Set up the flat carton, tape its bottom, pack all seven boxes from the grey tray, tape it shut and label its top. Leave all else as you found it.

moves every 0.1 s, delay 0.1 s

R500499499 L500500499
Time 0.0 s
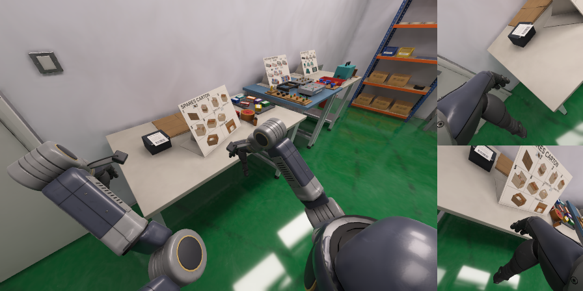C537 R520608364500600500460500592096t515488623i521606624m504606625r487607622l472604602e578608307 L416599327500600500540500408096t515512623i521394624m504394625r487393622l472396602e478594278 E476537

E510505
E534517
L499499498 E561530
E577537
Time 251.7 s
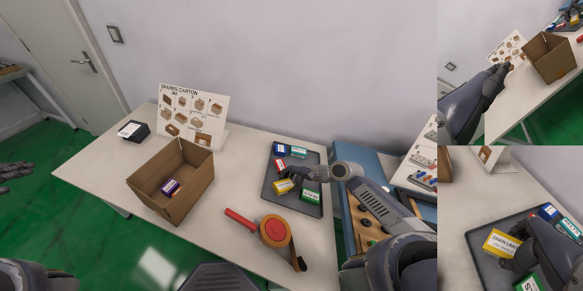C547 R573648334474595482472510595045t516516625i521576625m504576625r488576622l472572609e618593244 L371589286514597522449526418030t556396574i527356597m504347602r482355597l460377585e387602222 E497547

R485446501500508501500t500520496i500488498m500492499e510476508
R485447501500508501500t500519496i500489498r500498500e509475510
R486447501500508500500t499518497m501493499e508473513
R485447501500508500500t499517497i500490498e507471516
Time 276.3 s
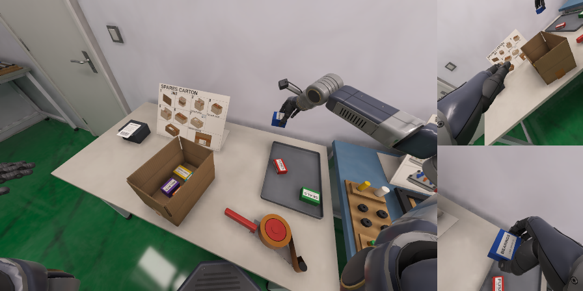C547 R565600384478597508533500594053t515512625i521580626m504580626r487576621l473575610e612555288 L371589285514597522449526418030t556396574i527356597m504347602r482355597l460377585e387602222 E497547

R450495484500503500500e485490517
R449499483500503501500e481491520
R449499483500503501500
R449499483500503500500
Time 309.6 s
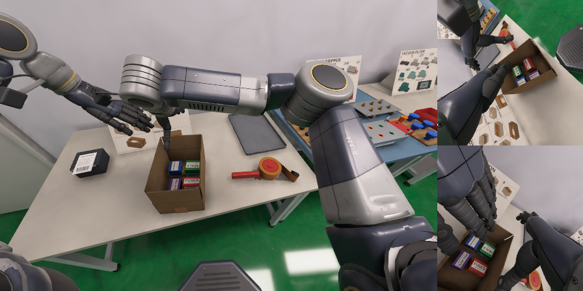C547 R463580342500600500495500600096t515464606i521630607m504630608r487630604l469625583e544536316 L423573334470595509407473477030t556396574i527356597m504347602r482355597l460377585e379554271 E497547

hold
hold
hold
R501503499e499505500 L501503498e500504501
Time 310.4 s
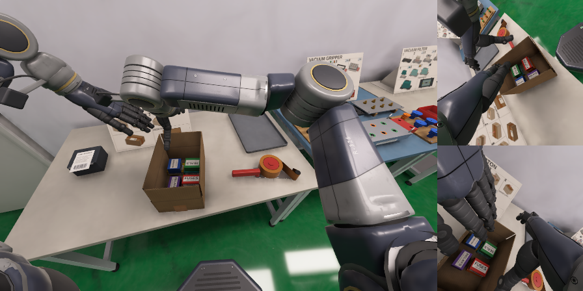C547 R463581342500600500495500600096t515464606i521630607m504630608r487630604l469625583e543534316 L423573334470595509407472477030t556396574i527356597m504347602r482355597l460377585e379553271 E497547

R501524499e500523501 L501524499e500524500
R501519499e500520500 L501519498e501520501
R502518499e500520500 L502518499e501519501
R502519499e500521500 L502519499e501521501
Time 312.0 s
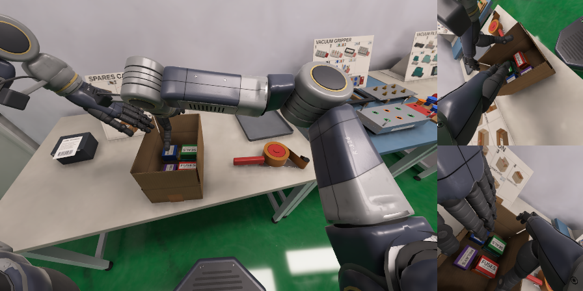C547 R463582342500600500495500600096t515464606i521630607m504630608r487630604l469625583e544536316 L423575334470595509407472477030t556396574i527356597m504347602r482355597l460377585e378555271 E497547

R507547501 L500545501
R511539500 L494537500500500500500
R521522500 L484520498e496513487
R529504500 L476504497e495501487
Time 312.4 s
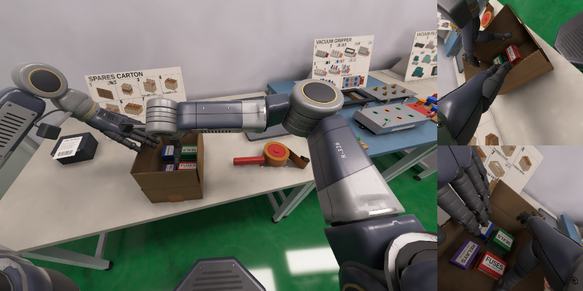C547 R467601343501600500495500600096t515464606i521630607m504630608r487630604l469625583e547544318 L421592334470595508407472477030t556396574i527356597m504347602r482355597l460377585e378566267 E497547

R528492500 L478493497
R519484500 L486485498
R502468500500501500500e501482496 L502470499r500501501
R489458501l499501498 L516460496r500501501
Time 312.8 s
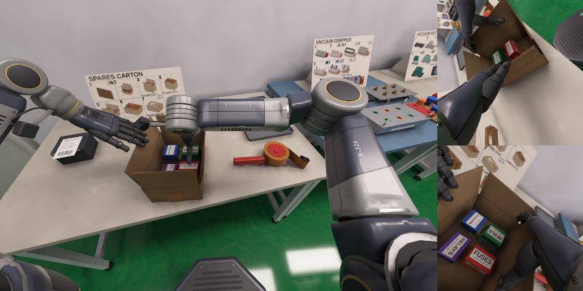C547 R476596343500600500494500600096t515464606i521630607m504630608r487630604l470624584e557544318 L413588334470595508407473477030t555396574i527356596m504347602r482353596l460377585e376565264 E497547

R486465505497501500500e489490498 L523467481r500501501e500479501
R488480510495500500500e485496499 L524481465e494479482
R490489514494500500500 L523489455e492484473
R493492516493500500500 L524494451499499499500e493496475
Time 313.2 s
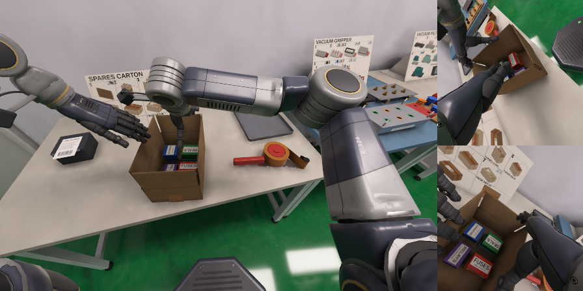C547 R470584347500600495495505600096t515464606i521630607m504630608r487630604l470623586e551538317 L422576324469595509407472477030t555396574i527356596m504347602r482355597l460377585e375555263 E497547

R496495516494500500500 L527500452498496496500e495503478
R497497515495500500500 L530506455497493494500
R498497514495500500500 L531508456496492493500
R498498514495500500500 L531508456496491492500e497510480
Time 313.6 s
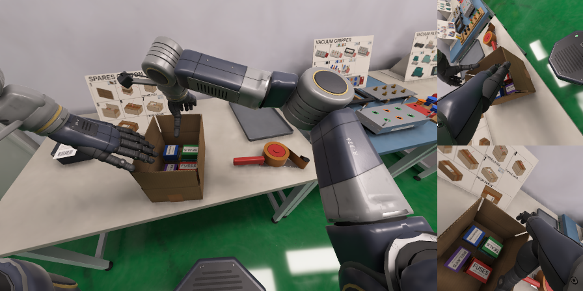C547 R468582354501599485495515599096t515464606i521630607m504630608r487630604l470623586e546538317 L434577304474597504407477471030t555396574i527356596m504347602r482355597l460377585e373555252 E497547

R498498514495500500500 L531508456495491492500e498506479
R498500513495500500500 L530511459496491492500
R499511510495500500500 L526521470497493494500
R500523507495500500500 L520531484497496496500e500525497
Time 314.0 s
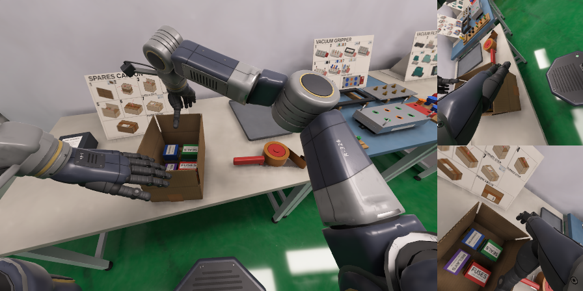C547 R467582360501597477495523597096t515464606i521630607m504630608r487630604l470623586e541540317 L447581286485599497410485460030t555396574i527356596m504347602r482355597l460377585e372558244 E497547

R501530502495500500500 L513535500e501528504
R501529496495500500500 L508532512
R502517488495501500500 L504520521
R502504482495500500500 L501509526
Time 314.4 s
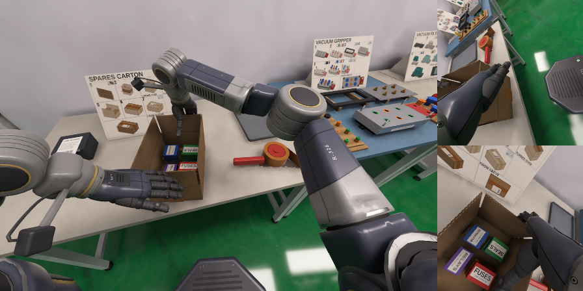C547 R467594359502595469495531595096t515464606i521630607m504630608r487630604l470623586e539547318 L452596287487599493410485459030t556396574i527356596m504347602r482355597l461377585e372568244 E497547

R502501479495500500500l500501498 L499506528
R502503480494500500500l500502498e501500501 L499509527501499500500l498500500
R502505481493500499500 L499512526
R501508481493500499500 L499515524l496500500e503505512
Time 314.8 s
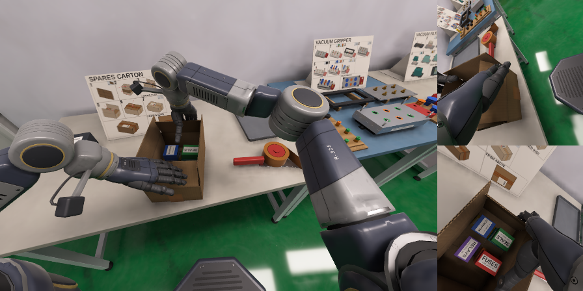C547 R467595352502593462496538592096t515464606i521632605m504633606r487631604l470624585e541547318 L451600299487599494410486459030t556396574i527356596m504347602r482355597l463377585e373570252 E497547

R501514481493500500500i500497502m500496503 L499518521l496500500e503506509
R502519483i500496503r500499501 L499519517e503508507
R502522486498500500500m501495504 L495512511r496500500l501500500e501505501
R502522490501500500500m501494504 L489500505r495500500
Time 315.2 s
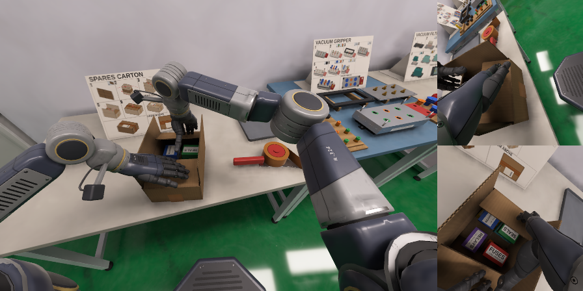C547 R467600345502591458496542591096t515464606i521630607m503634606r487631604l470625584e542550319 L450607308488599494410487459030t556396574i527356596m506346602r486355597l459377585e375574256 E497547

R501517493505500500500 L479480498r495501501
R501513494508500500500i500501499m501492505 L471466496500499500500m498501501r495502502
R501512495510500501500m500492505 L470469504503501495500
R501513496511500501500 L472479514506502490500r497502502
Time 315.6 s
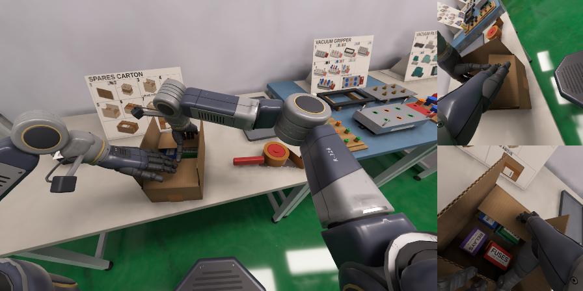C547 R467606343502595469496531595096t515463606i521629607m504632607r487630605l470625584e545552319 L440598308489599496410489459030t556396574i527356596m504347602r481355597l460377585e373572250 E497547

R501516496512500500500e504501500 L474488522507503487500r501500500e503519489
R501518496512500500500e502501500 L475493527508503486500r502499500e505520496
R502517497513500501500e502502500 L475494528509503485500e507522501
R502516497512500501500t500501501 L474495528509504485500r501500500e507520506
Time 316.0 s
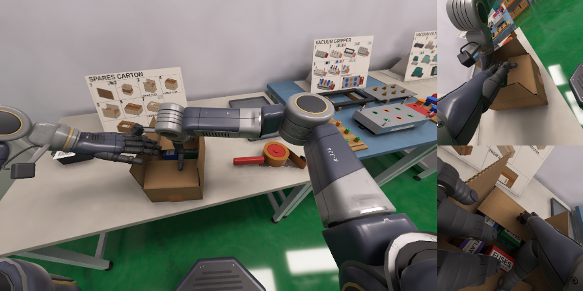C547 R467612343501599488496512599096t515463605i521629607m504629609r487630605l470625584e547552320 L430593319510599507408512463030t556396574i527356596m504347602r481355597l460377585e375580246 E497547

R501513497509500501500 L470500528507506487500e506513513
R501511497505499500500m500497502 L465506527503507490500e504504520
R501508498m500498501 L464513525501507493500e503498524
R501507498t500501501 L472519520500506496500
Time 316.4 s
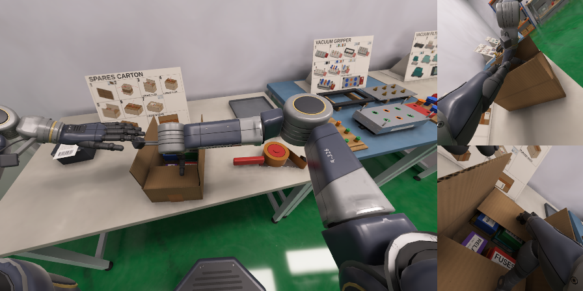C547 R467615343500600500495500600096t515463606i521629607m504629609r487630605l470625584e547553319 L416594332530594513409533473030t556396574i527356596m504347602r482355598l460377585e377586251 E497547

R501505498500500500500 L493523511500504499500
Rm501499501 L514523504
L525519501
L527516500
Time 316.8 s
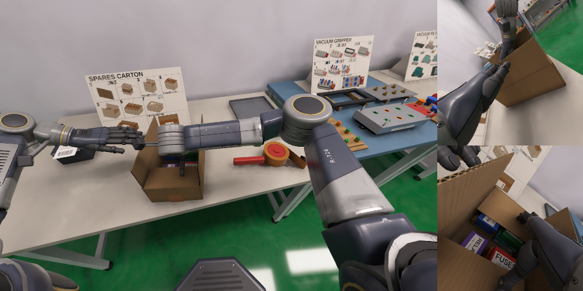C547 R467615343500600500495500600096t515463606i521629607m504629609r487630605l470625584e547553319 L415604336533594512409535478030t556396574i527356596m504347602r482355598l460377585e380588256 E497547

Rt501501501 L526519500e506512498
R502501499m502499501 L523523500499500501500m501503503e506511498
R503493499t501501501 L517524500m501504505e506511499
R505483499 L512523500m502504506e505510499
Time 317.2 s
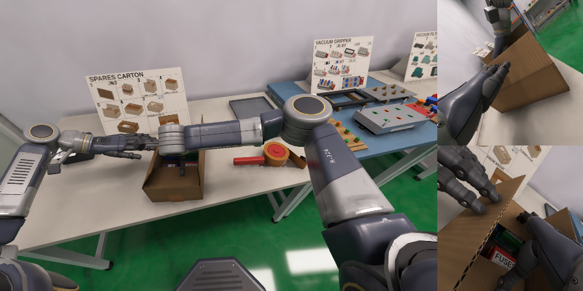C547 R468615343500600500495500600096t515464606i521629607m504629609r487630605l470625584e547553320 L425612337535593512410537477033t556396574i527356596m503341594r482355598l460377585e383595255 E497547

R506473500 L507519500m502506508e503506500
R507465501t499500500m499500500 L504516499i500503504m501506508
R509461501500500502500t499499499m499501499 L502515499i500504505m501509511
R511462501500500505500m499502499e518483497 L501516499
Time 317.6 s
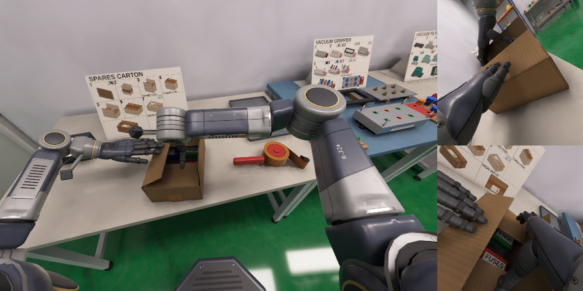C547 R470602343500600500495500600096t515465607i521629607m505629609r487630605l470625584e550548319 L427618337536593512410538477035t556396574i527352592m504340593r482355597l460377585e384598254 E497547

R514463502500500508500e526485496 L500517499i499506507m501510512
R520467502499500510500e535492495 L499517499m501511512
R533479503499500512500e551502492 L499514499i500506508m501511513r501501502
R541494504499500513500e559511488 L498509499i500506507r501502502
